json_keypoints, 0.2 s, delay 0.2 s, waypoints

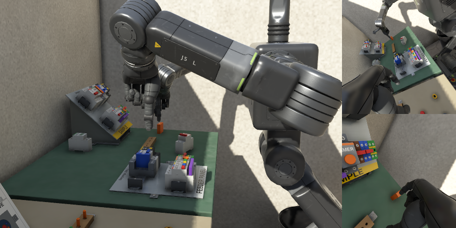R 451 -316 102, 0 0 -100, 32 -95 0, 52, tips 15 1 124, 15 93 125, 6 43 74, -10 40 66, -22 39 59. L 313 435 284, 0 -1 -100, -17 99 -1, 33, tips 15 -13 124, 15 -79 125, 7 -43 74, -10 -41 66, -21 -39 60. Base. Camera 160 1099 458, 16 -96 -23, -99 -16 1
{"right": {"points": [450.9, -316.3, 222.5, 439.4, -281.6, 102.6, 462.2, -350.1, 102.4], "thumb": [15.2, 0.8, 124.2], "index": [15.2, 92.9, 125.3], "middle": [6.3, 43.2, 73.8], "ring": [-10.2, 40.3, 65.8], "little": [-21.7, 38.7, 59.3]}, "left": {"points": [313.0, 435.8, 403.6, 308.3, 461.2, 283.5, 317.4, 408.8, 283.8], "thumb": [15.2, -13.2, 124.5], "index": [14.8, -79.4, 125.0], "middle": [6.6, -43.3, 73.8], "ring": [-9.8, -40.7, 66.3], "little": [-21.1, -39.5, 59.7]}, "base": [0.0, 0.0, 0.000]}

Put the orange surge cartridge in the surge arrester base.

{"right": {"points": [454.2, -366.6, 214.0, 452.3, -329.6, 94.2, 456.0, -403.0, 93.9], "thumb": [15.3, 0.0, 124.2], "middle": [6.4, 43.1, 74.2], "ring": [-10.3, 40.3, 65.3], "little": [-21.4, 38.6, 59.4]}, "left": {"points": [312.9, 436.3, 403.0, 308.1, 461.9, 282.9, 317.2, 409.2, 283.2], "thumb": [15.2, -13.4, 124.5], "index": [14.8, -79.1, 125.0], "middle": [6.6, -43.3, 74.0], "ring": [-9.8, -40.7, 65.7], "little": [-21.7, -39.6, 59.2]}, "base": [-0.1, -0.3, -0.001]}
